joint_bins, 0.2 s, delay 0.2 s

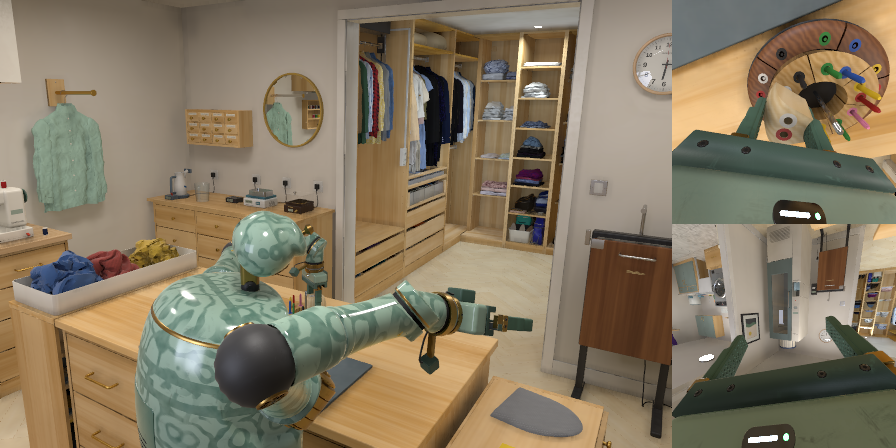R joints 53 140 -21 144 81 -22 58, 401 -354 1296, 96 6 -29, -12 97 -21, 110. L joints 104 68 -101 65 -118 104 142, 498 567 976, 0 0 -100, 3 100 0, 49. Torso joints 313. Base. Camera -254 -970 1671, 46 85 -23, 88 -48 1

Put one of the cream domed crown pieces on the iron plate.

128 128 128 128 128 128 128 255 120 128 130 129 132 119 133 91 128 128 128 128
